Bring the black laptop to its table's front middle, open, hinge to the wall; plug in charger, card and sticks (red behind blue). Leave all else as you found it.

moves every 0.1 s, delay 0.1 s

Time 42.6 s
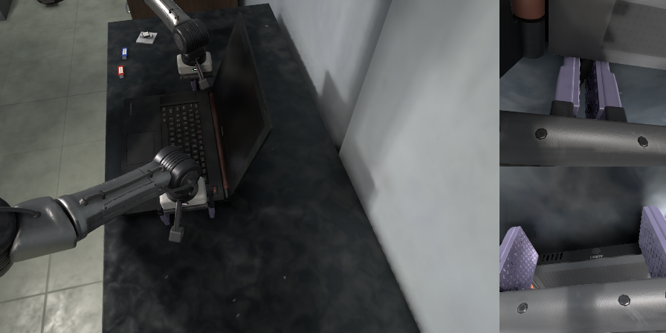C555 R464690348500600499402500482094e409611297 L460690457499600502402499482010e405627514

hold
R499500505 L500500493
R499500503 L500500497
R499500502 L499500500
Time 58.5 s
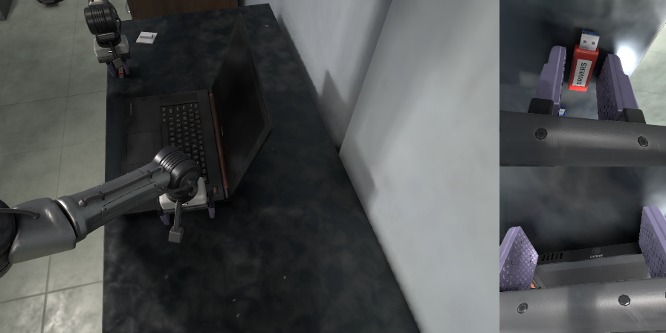C555 R464690348500600500402500482094e409611297 L395692477500600500404500473031e366627552

L500500501
Le502496501
hold
hold
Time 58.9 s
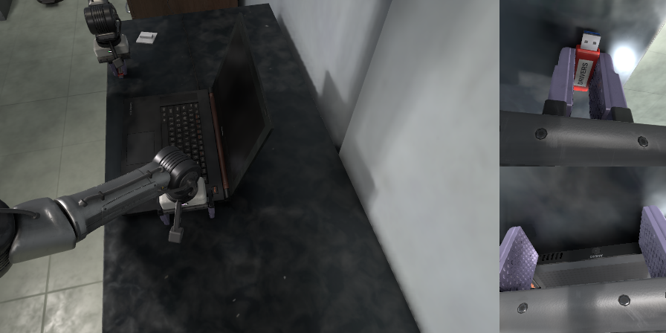C555 R464690348500600500402500482094e409611297 L395692477500600500404500473017e366626552

hold
L501494501
L502485501
L516482499
L537488496500501500500
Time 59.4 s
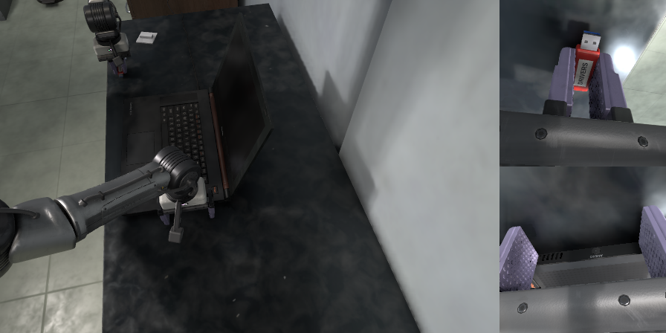C555 R464690348500600500402500482094e409611297 L395689478500600500404500473017e367624552

L555495493500503500500
L562499491500503500500
L564500491500503500500
L564500492500503500500
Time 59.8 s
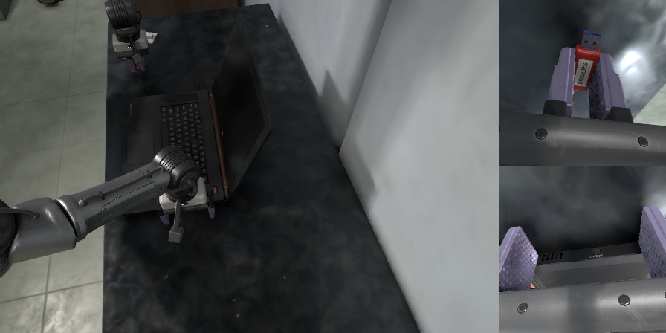C555 R464690348500600500402500482094e409611297 L414686475500600500403500476017e377624546

L564500492500503499500
L563500492500503499500e534497470
L552503486
L535508477
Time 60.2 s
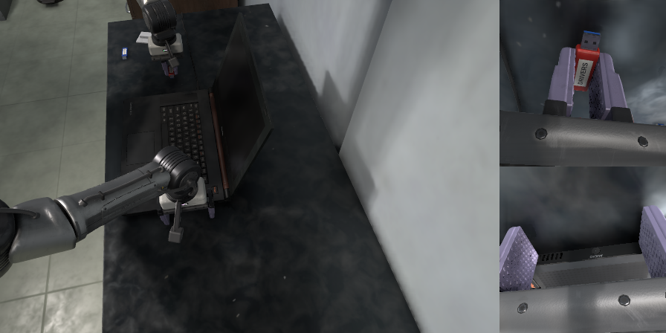C555 R464690348500600500402500482094e409611297 L440686471499600500402499480017e391624535

L518511472
L507508476
L503503486
hold
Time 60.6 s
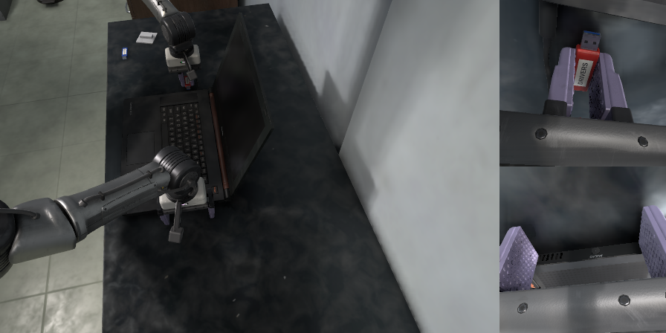C555 R464690348500600500402500482094e409611297 L451689462500600500402500481017e399627523

L500500500
hold
hold
L500500498500501500500
L500500495
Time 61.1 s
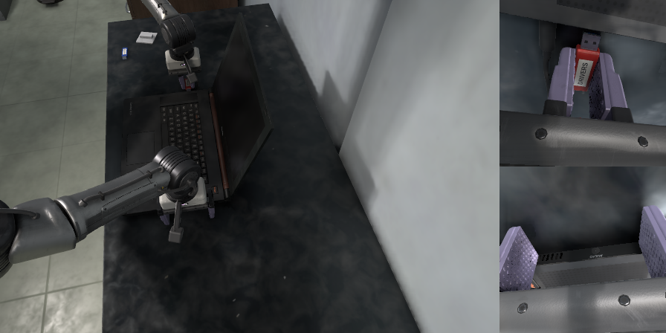C555 R464690348500600500402500482094e409611297 L451689460500600500402500481017e400627522

L500500493500501500500
L501499493
L501499492
L502500490
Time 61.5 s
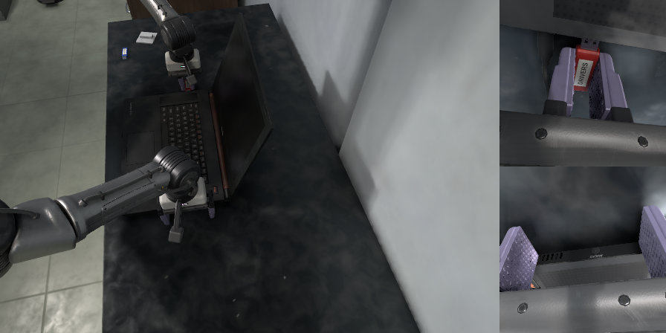C555 R464690348500600500402500482094e409611297 L451689458500600501402500482017e401627521

L502500489
hold
L500499495
hold
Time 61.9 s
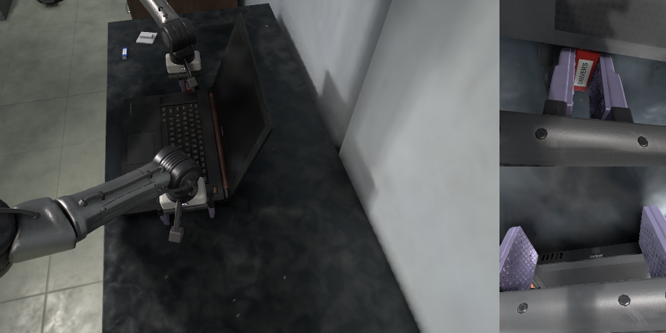C555 R464690348500600500402500482094e409611297 L452689457500600501402500482017e402628519

L500499495
R499501504 L500499492
R499501506 L501499489
R499501507 L502499485
R498501509 L502499485
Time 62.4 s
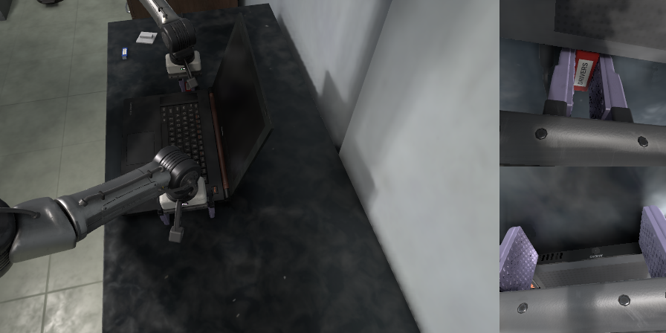C555 R464690348500600500402500482094e409611297 L452689456500600501402500482017e402628518

hold
hold
R499501507 L500499492
R499501504 L499499497
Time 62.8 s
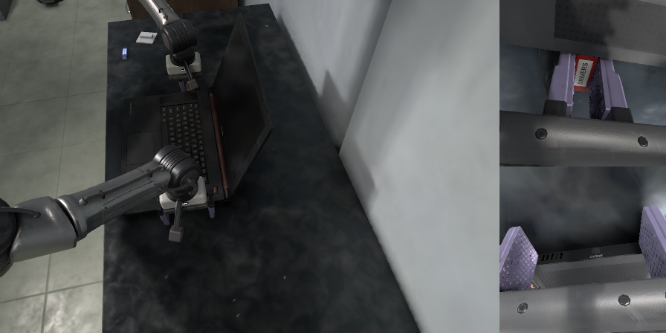C555 R464690348500600499402500482094e409611297 L452689456499600503402499482017e403628517

R499501503 L499499500
L499499502498501500500
L499499503
hold
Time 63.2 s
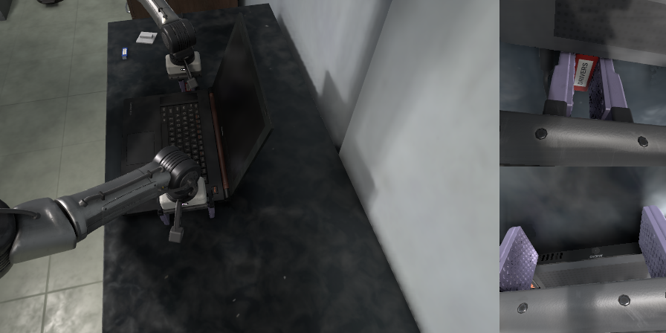C555 R464690348500600500402500482094e409612297 L452689456500600500402500482017e402628519

hold
L499499503500500500510
L499499503500500500506
hold
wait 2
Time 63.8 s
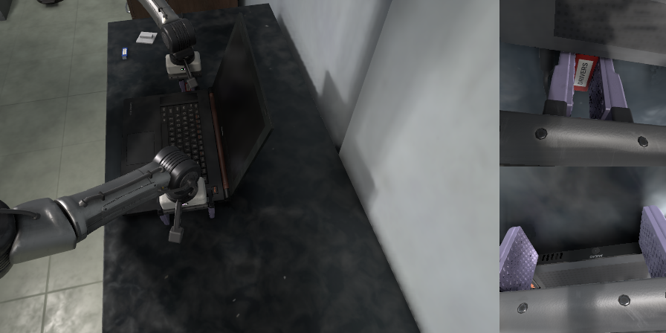C555 R464690348500600500402500482094e409612297 L452689456500600500402500482020e402628519

L499499502
L498494503
L496484506
L485480515
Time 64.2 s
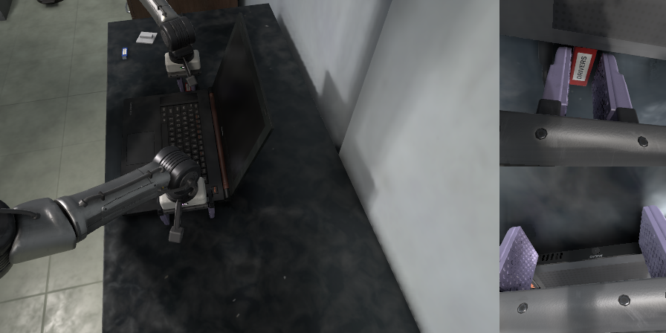C555 R464690348500600500402500482094e409612297 L451687457500600500402500482023e402627520

L467485529e479488537
L452492540500501501500
L447494544
L446494544
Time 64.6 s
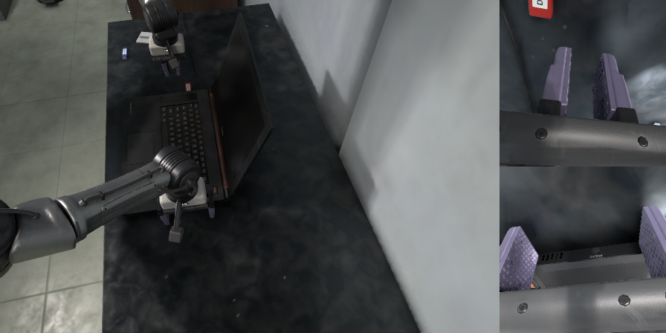C555 R464690348500600500402500482094e409611297 L438682468500600500401500483023e394623533

L446494544
L447494545500501500500
L446494545
L447493544500501501500
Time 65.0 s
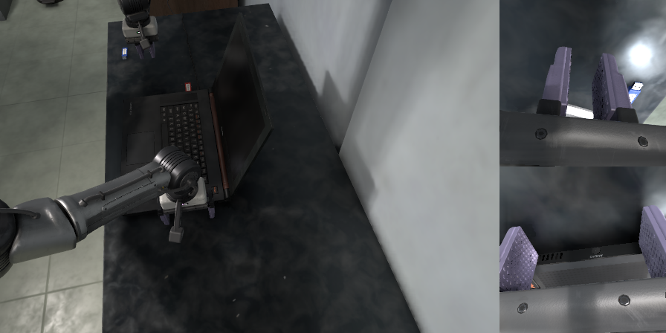C555 R464690348500600500402500482094e409611297 L416679486500600500401500484023e374618551

L448494542
L456495537
L466496528
L480497517
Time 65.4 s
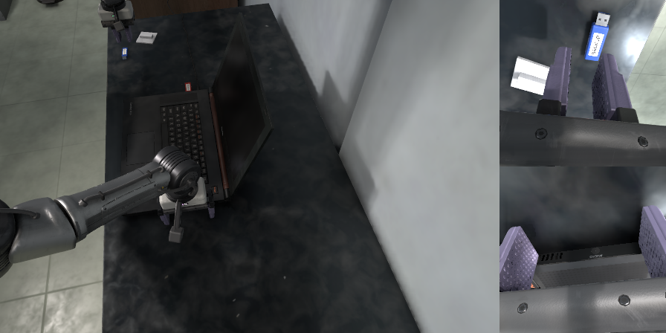C555 R464690348500600500402500482094e409611297 L396677501500600499401500484023e351608563

hold
hold
L500500501
hold
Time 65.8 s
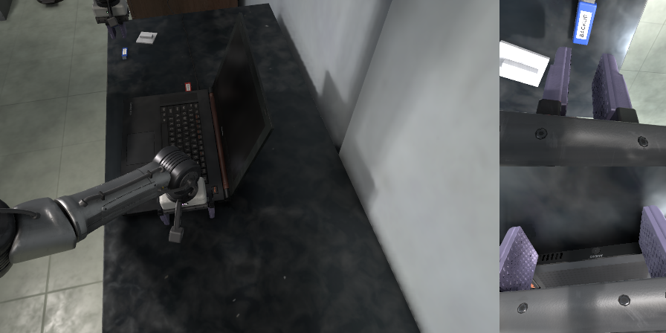C555 R464690348500600500402500482094e409611297 L392676504500600499401500485023e344605565

L500505501501501500508
L500513499
L500523496
L501532495
L501532496
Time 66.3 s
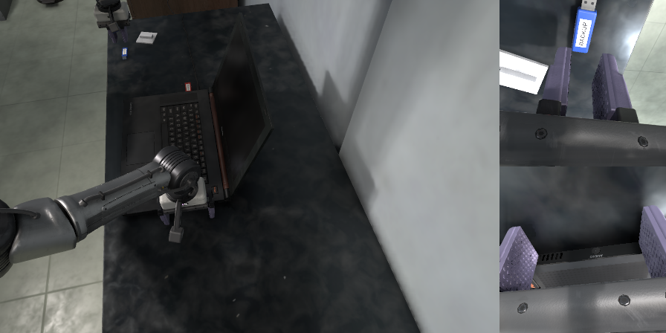C555 R464690348500600500402500482094e409611297 L393681503499600500401500485023e346607564

L500524498e508510496
L500513500e506503498
L501505501
hold
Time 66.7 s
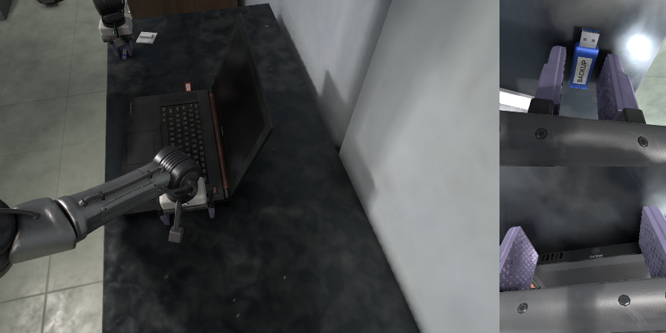C555 R464690348500600500402500482094e409611297 L393691501500600500401500485031e350612563

hold
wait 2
L499500501500499500469
hold
hold
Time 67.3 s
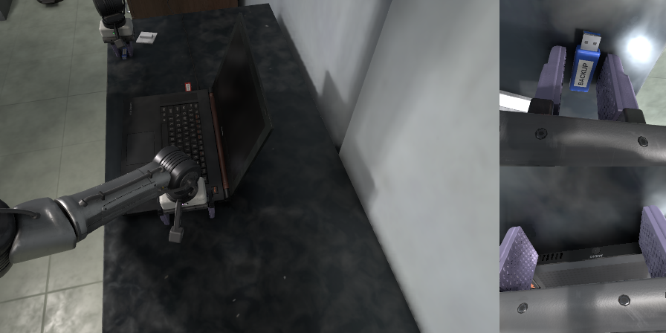C555 R464690348500600500402500482094e409611297 L393692501500600500401500485031e350612562

hold
hold
hold
hold
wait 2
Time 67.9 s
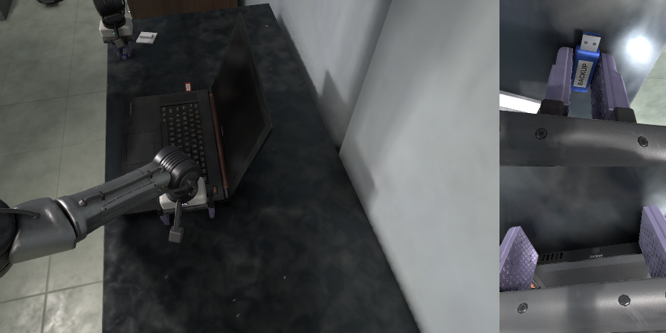C555 R464690348500600500402500482094e409611297 L393692501500600500401500485018e350612562

hold
L500498501
L502489500
L507481497
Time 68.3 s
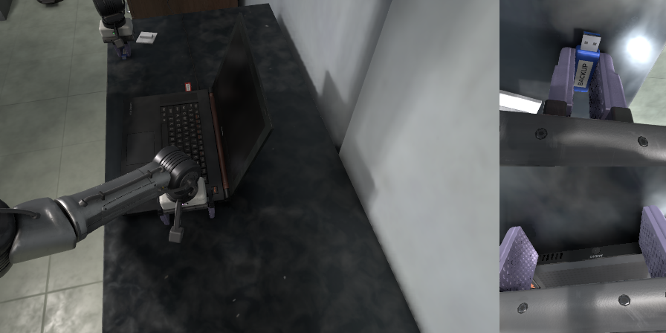C555 R464690348500600500402500482094e409611297 L393691501500600500401500485017e350612562

L524484485
L541492472
L553498464500499500500
L555499463
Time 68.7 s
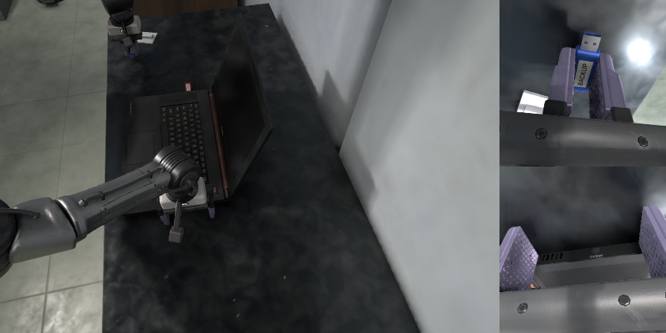C555 R464690348500600500402500482094e409611297 L405686493499600500401499485017e358615559

L555500463500498499500
L555500463
L555500463
L552501463500499500500e545507458
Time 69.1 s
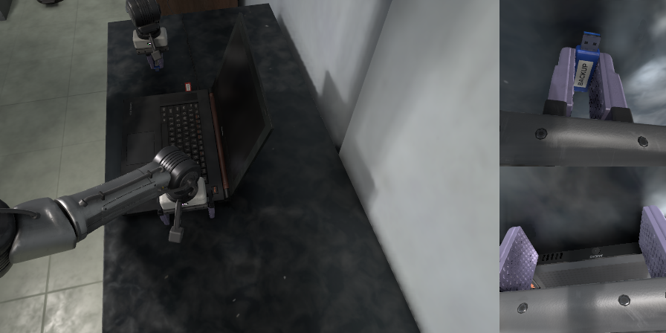C555 R464690348500600500402500482094e409611297 L428686478500600500402500482017e379623546

L539506463
L523510465
L510509471
L504505480
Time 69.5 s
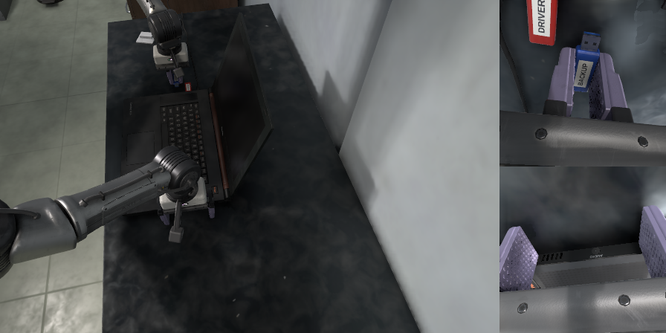C555 R464690348500600500402500482094e409612297 L442689463499600500402499481017e395626530

L501502491
hold
hold
hold
hold
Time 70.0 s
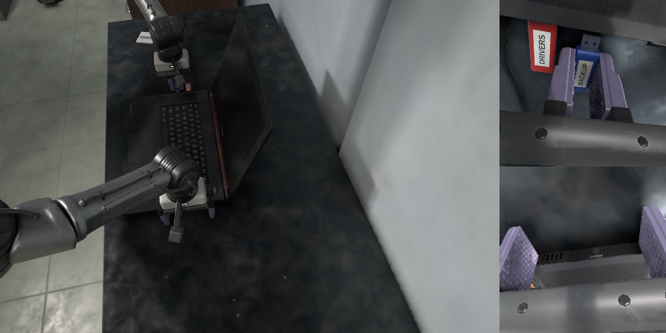C555 R464690348500600500402500482094e409611297 L443689459500600500402500481017e398628525

L500499499
L501499496
L502500494
L501500493
L501500493
